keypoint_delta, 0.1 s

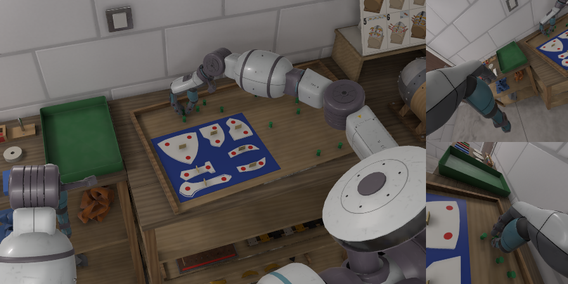R -93 1182 1292, -3 100 1, -98 -3 20, 4, tips 21 44 153, 34 69 154, 9 69 154. L -350 911 652, 0 100 0, 45 0 -89, 119, tips 21 14 152, 30 -130 154, 6 -130 154. Base. Camera 1221, 1 72 69, 100 -1 0

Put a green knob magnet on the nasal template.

R500500500496500501505500499t500502499i500500500m500499500 L500500500 B500500500
